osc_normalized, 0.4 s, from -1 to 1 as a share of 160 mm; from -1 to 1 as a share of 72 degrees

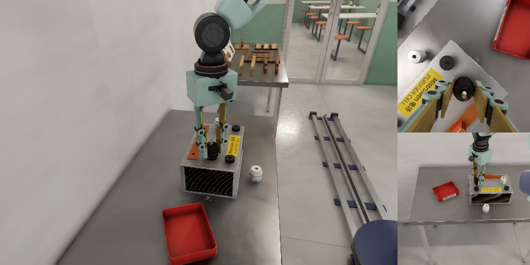R 896 256 152, 0 0 -100, 82 58 0, 41. Camera 771 916 599, 21 -84 -51, -97 -22 -3

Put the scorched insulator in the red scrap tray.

[0.003, 0.000, 0.089, 0.000, 0.000, 0.000, 0.67]
